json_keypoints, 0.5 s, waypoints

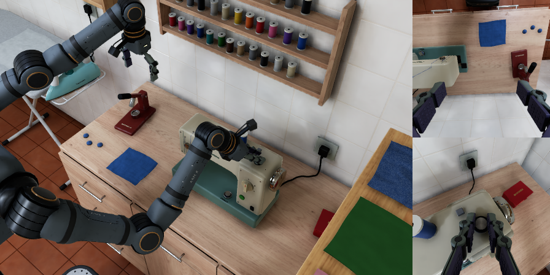R 669 -452 311, 62 -34 -71, -48 -88 1, 19. L 604 -26 472, 0 0 -100, 0 100 0, 106. Camera -55 -854 1282, 52 44 -73, 64 -77 -1
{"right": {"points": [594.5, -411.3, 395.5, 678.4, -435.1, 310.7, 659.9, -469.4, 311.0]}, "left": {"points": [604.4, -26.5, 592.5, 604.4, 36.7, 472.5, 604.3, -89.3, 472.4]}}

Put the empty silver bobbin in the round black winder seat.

{"right": {"points": [595.5, -412.6, 394.3, 682.4, -430.3, 309.4, 657.7, -476.1, 309.6]}, "left": {"points": [606.2, -27.7, 592.5, 606.2, 35.4, 472.5, 606.2, -90.6, 472.4]}}
